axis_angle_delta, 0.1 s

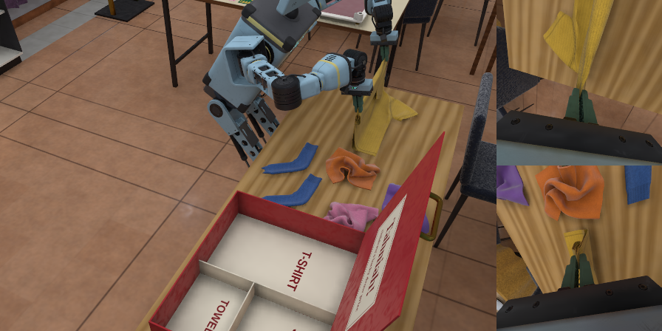R 513 -207 991, 23 1 -97, -97 1 -23, 4. L 511 224 992, 24 1 -97, -97 1 -24, 4. Base. Camera 783 -1744 2056, -32 67 -67, 90 44 0

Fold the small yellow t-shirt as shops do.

right position: -2.0 0.1 -2.1; rotation: 0.01 1.00 0.00 2.2; gripper: 0.4
left position: -2.0 0.0 -2.1; rotation: -0.13 0.99 0.00 1.6; gripper: 0.0
base: 0.0 0.0 0.0
